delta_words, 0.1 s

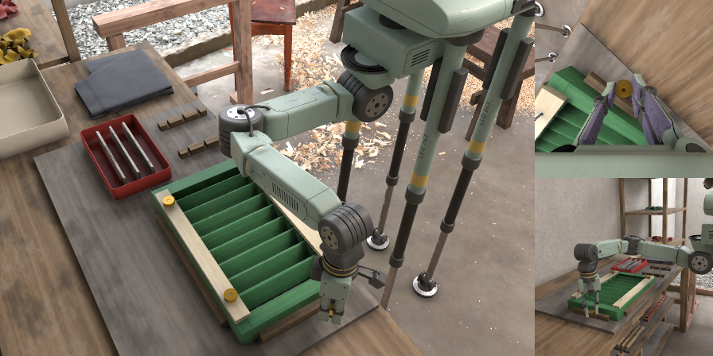R 125 904 544, 0 100 0, -27 0 -96, 25. Base. Camera 981, 0 71 71, 100 0 0

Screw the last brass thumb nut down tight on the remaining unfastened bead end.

R left 1 up 31 away 6 ccw 23 close 25 B500500500
